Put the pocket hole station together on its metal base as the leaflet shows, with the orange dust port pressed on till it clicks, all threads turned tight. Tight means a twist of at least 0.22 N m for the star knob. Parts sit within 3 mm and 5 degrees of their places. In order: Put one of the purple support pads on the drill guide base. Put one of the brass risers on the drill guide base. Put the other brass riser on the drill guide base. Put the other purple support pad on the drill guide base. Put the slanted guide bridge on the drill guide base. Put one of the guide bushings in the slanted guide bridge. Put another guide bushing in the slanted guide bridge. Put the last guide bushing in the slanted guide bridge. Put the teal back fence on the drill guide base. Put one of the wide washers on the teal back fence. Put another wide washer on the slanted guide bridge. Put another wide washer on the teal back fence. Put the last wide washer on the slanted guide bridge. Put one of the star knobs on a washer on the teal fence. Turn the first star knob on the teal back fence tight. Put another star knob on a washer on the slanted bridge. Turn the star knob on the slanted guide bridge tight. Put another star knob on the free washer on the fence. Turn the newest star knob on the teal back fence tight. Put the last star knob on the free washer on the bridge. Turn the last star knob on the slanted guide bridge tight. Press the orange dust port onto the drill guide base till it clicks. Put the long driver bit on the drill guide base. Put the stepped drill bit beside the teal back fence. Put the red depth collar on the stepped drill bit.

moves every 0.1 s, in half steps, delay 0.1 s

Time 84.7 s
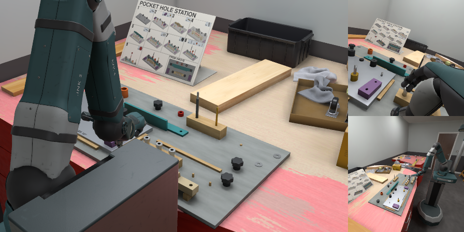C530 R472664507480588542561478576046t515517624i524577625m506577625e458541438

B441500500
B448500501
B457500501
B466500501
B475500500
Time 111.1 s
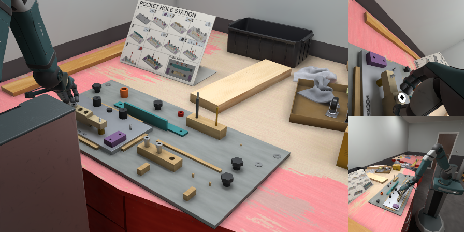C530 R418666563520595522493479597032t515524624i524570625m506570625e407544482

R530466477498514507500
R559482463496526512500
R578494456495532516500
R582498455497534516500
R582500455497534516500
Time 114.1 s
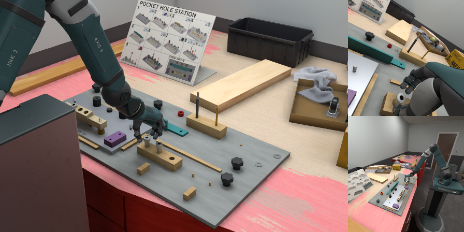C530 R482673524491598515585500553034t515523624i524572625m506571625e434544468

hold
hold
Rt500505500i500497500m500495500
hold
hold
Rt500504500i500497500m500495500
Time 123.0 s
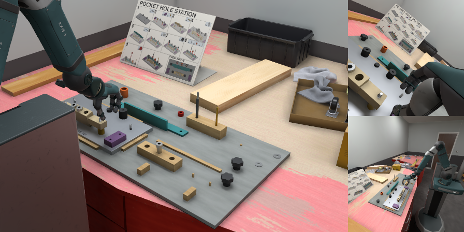C530 R453662540499598518559486579034t515522624i523572625m507571625e418538467

R600506440495534510500
R600506440496532508500
R598508439496532508500
R596510440497532510500
R589512444497530510500
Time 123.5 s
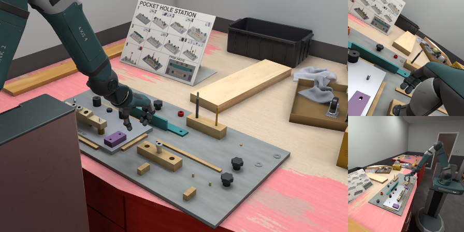C530 R476663526495599516580495559034t515522624i523572625m507571625e427539463

R570516457498522505500
R547518469499514503500
R523512481
hold
R503500497
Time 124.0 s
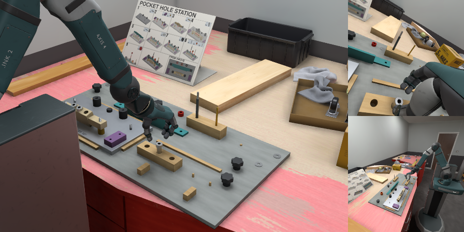C530 R490667517492598516589500545034t515522624i523572625m507571625e434541462

hold
R502502499
R502514499
R502526499
R503532501
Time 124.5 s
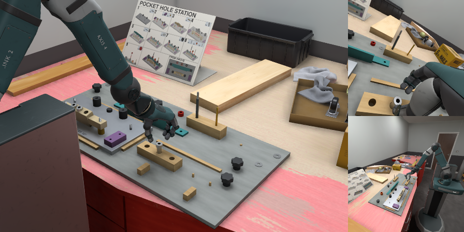C530 R491668516492598516589500545034t515522624i523572625m507571625e435542462

R503528501
R500516500
R499506498
hold
hold
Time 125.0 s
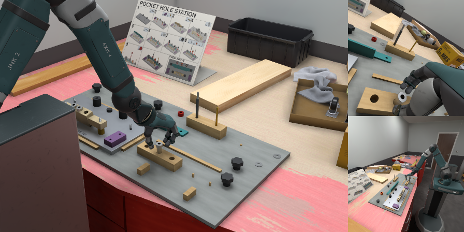C530 R491673516492598516589500545034t515522624i523572625m507571625e438545465

Rt501505500i500495500m500496500
hold
Ri500495500m500496500
Rt500504500i500495500m500496500
Rt500503500i500495500m500496500
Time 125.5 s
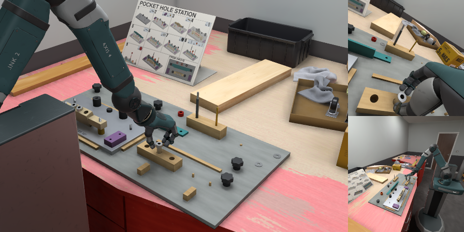C530 R491673516492598516589500545025t515527624i523567625m507567625e438545465

Rt500503500i500495500m500496500
Rt500504500i500494500m500496500
Ri500494500m500496500
Rt500501500i500499499m500496500
Rt500499500i500500499m500496500
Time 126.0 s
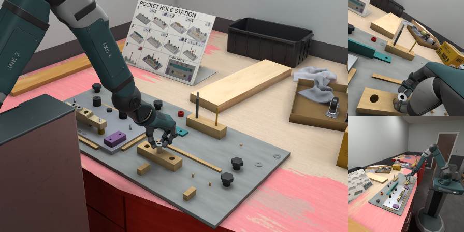C530 R491673516492598516589500545016t515530625i524560626m507561625e438545465

Rt500505499i500496499m499499500
Rt501512497i499493499m499497499
hold
Rt501512497i499493498m500496498
Rt501512496m500495497
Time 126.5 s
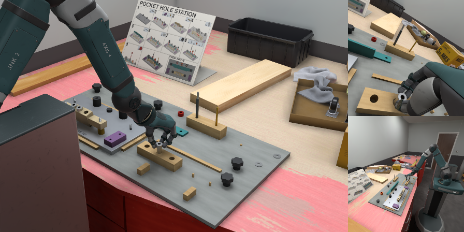C530 R491673516492598516589500545013t515532624i524559626m506560625e438545465

Rt501513496i499492497m500494497
Ri498492497
R500498500
R500482500
R498466501
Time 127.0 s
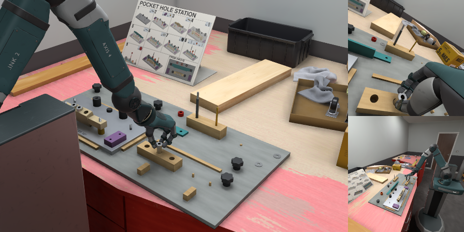C530 R491673516492598516589500545012t515532624i524558626m506560625e438545465

R492454503500498500500
R482454510501494497500
R454458526502486495500
R427466540502478493500
R407470549503470490500
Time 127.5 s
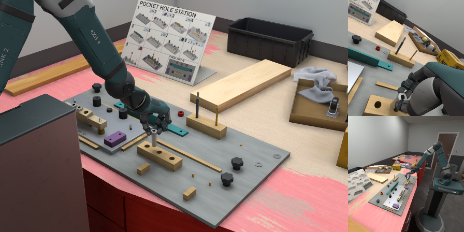C530 R485663520494599516586497551012t515532624i524558626m506560625e431539461

R398474554505468490500t503515495i498491497
R396478555505468490500t503516495i498490497m500493497
R395480557505466490500t503518494i498489496m500492496
R393480558507466489500
R393480558508466491500m499492497
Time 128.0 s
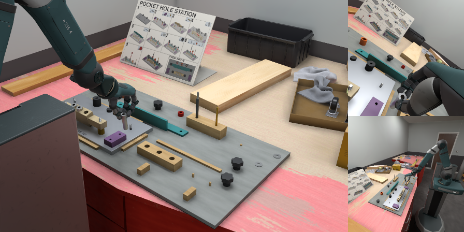C530 R461656533499598518568487572011t515533624i525558626m507559624e419535460

R393480558508466491500
R393482558508466491500
R396486555508468493500
R401488551508470493500
R421496542508476493500
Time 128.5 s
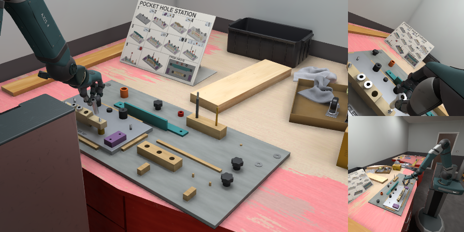C530 R436652546501597524543478587011t515533624i525558625m506559625e410534461

R445506530505484496500
R469508515504492499500
hold
hold
R496498501
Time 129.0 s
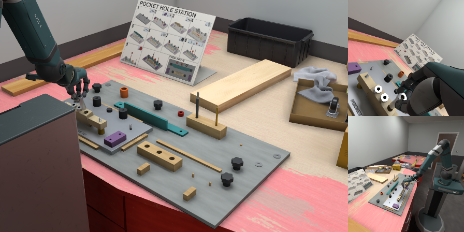C530 R427652551501596528533473590011t515533624i525558625m506559625e408535465

R499502503
R501510504497498499500
R504518505495496498500
R504518505
R504514505
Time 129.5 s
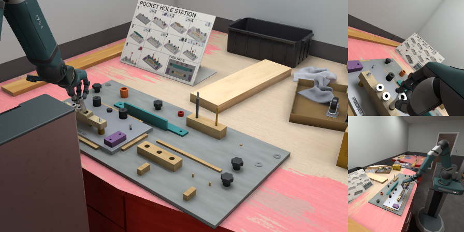C530 R427655552502597526532475591011t515533624i525558625m506559625e408536466

R503510503500500500500
R503508501
hold
hold
hold
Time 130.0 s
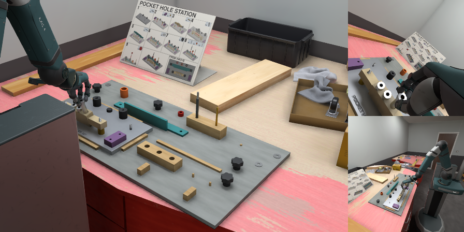C530 R428657553502597526532475591011t515533624i525558625m506559625e409537469

R503512501
R504524505
R504532507500500500500
R506532506i497489496
R506530506
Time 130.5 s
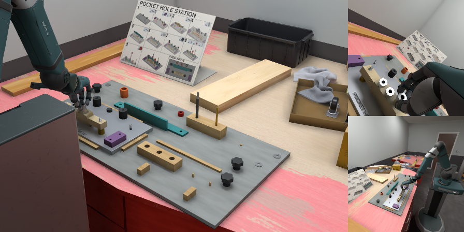C530 R428662554502597525532475591011t515533624i525558625m506559625e410539473

R504524505500502500500
R501514504
hold
hold
hold
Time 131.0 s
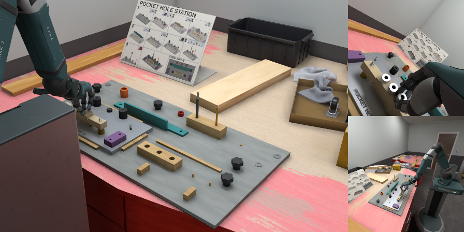C530 R429666555502597526533475591011t515532624i524558626m506559625e412542478

R500500500500500500500t501509497i498494498m500496498
Rt501500500i500499500m500499500
Rt500498500i500502500m500502500
Rt500496500i500504500m500505500
Rt500492500i500513500m500510500
Rt500491500i500513499m500511500
